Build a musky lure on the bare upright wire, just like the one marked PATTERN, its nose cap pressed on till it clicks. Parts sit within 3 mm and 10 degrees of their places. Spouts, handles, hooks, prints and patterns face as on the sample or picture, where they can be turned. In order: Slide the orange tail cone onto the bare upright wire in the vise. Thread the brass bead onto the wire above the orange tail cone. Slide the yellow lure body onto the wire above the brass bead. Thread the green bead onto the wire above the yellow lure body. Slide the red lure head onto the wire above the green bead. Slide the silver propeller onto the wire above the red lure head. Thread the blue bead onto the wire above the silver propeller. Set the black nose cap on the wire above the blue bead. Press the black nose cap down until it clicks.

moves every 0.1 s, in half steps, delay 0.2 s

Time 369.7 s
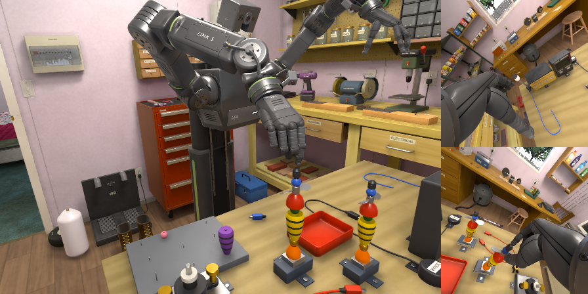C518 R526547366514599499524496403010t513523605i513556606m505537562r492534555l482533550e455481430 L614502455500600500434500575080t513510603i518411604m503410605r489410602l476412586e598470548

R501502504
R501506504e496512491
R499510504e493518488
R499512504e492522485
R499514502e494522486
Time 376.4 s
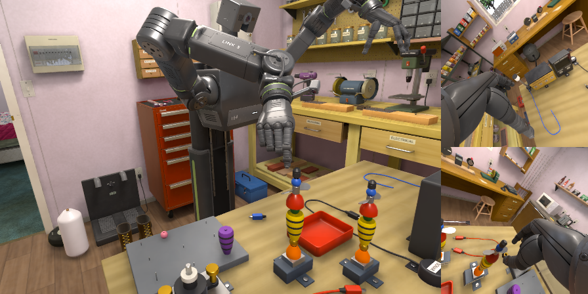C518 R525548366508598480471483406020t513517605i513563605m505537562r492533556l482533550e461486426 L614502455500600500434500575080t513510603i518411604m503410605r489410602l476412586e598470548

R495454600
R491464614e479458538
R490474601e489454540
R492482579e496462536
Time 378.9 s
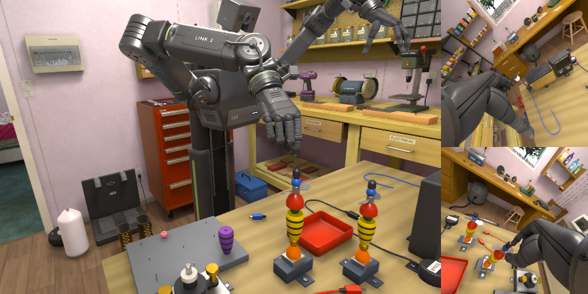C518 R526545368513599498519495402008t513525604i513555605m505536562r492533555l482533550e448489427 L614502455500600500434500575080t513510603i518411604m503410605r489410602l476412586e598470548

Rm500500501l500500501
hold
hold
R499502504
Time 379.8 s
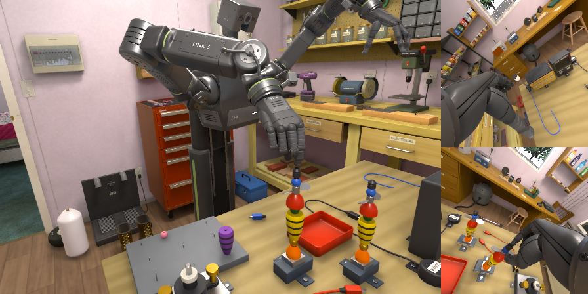C518 R526548366514599499523496403010t513523604i513555606m505537563r492534556l482533550e449491425 L614502455500600500434500575080t513510603i518411604m503410605r489410602l476412586e598470548

R499520502500500500500i499501500
R499526502
R499530502
R499534502i500501500
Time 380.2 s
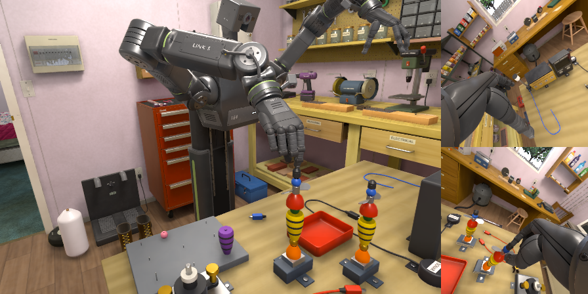C518 R526548366514599498523495403010t513523604i513555605m505537563r492534556l482533550e449492425 L614502456500600500434500575080t513510603i518411604m503410605r489410602l476412586e598470548

hold
hold
Ri500502501
hold
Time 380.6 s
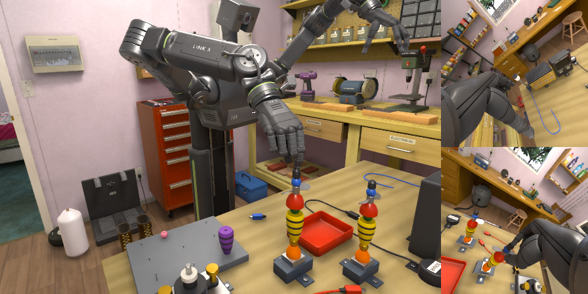C518 R526549366515599497523493403010t513523604i513555604m505537563r492534556l482533550e449492425 L614502456500600500434500575080t513510603i518411604m503410605r489410602l476412586e598470548

hold
R498518501i500502502
R498506501
R498492499
R500480500i500502502
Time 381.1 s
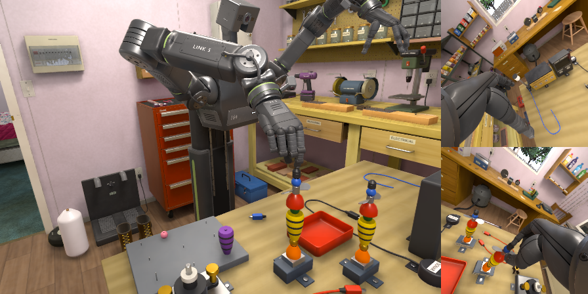C518 R526549366515599497523493403010t513523604i513555604m505537563r492534556l482533550e449492425 L614502456500600500434500575080t513510603i518411604m503410605r489410602l476412586e598470548

R499472502
R498466506i499501501
R498472508i500498499
hold
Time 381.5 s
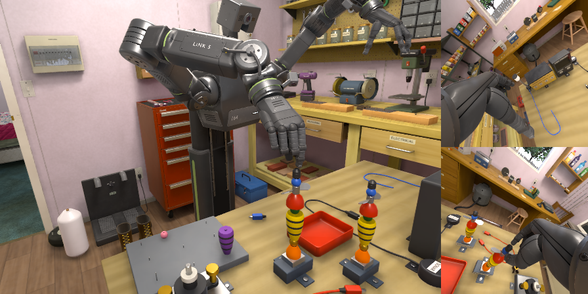C518 R527547365514599499523496403012t513523604i513558607m505537562r492534556l482533550e449491425 L614502455500600500434500575080t513510603i518411604m503410605r489410602l476412586e598470548

hold
hold
hold
hold
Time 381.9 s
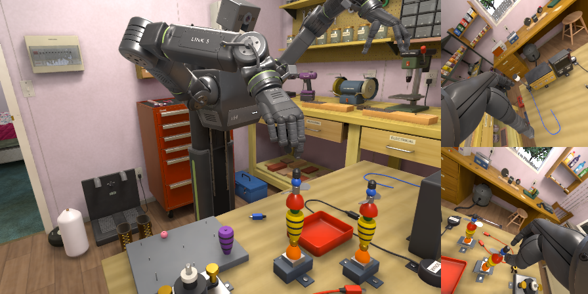C518 R526544366514599499523496403010t513523604i513555606m505537562r492534556l482533550e449490426 L614502455500600500434500575080t513510603i518411604m503410605r489410602l476412586e598470548

hold
R498478506t500497501i500503500
R501460511t500492501i500509500
R510448538t500488500i500512500
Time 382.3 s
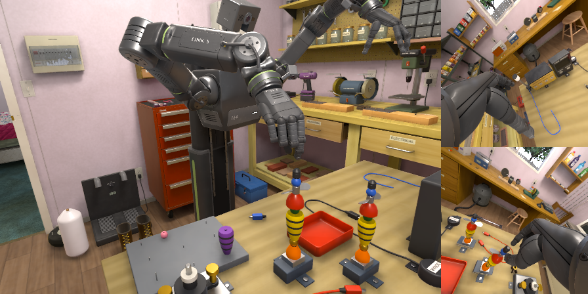C518 R526544366514599499523496403011t513523604i513555606m505537563r492534556l482533550e449490426 L614502455500600500434500575080t513510603i518411604m503410605r489410602l476412586e598470548

R519448572i500510500
R528456601
R529464610
R525476596
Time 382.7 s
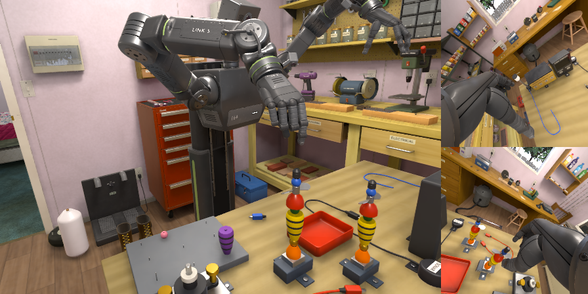C518 R528537372514599499523496403027t513512604i513567606m505537563r492534556l482533550e448487428 L614502455500600500434500575080t513510603i518411604m503410605r489410602l476412586e598470548

R519484574
R510492544
R504496522
hold
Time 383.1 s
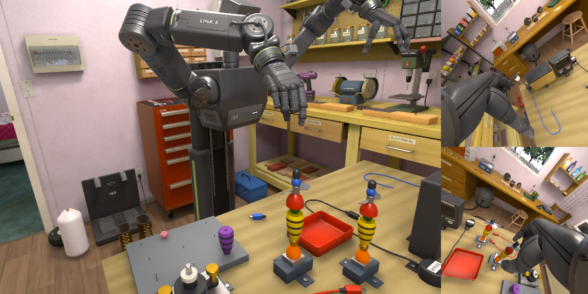C518 R532533386514599498523495403029t513511604i513568606m505537563r492534556l482533550e447482432 L614502455500600500434500575080t513510603i518411604m503410605r489410602l476412586e598470548

hold
hold
hold
hold
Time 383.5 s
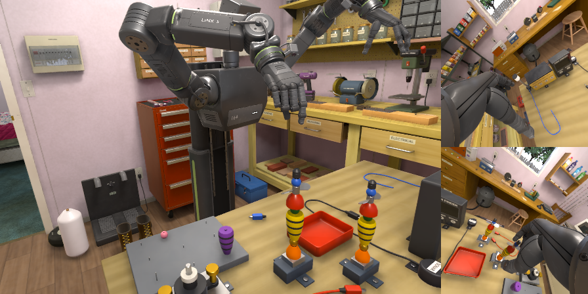C518 R532533388514599499523496403029t513511604i513568606m505537563r492534556l482533550e447481433 L614502455500600500434500575080t513510603i518411604m503410605r489410602l476412586e598470548

hold
hold
hold
hold
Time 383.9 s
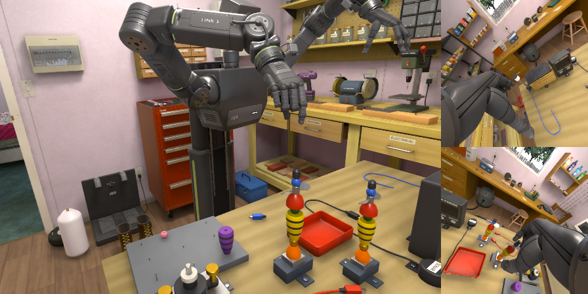C518 R532533388514599499523496403029t513511604i513568606m505537563r492534556l482533550e447482433 L614502455500600500434500575080t513510603i518411604m503410605r489410602l476412586e598470548

done
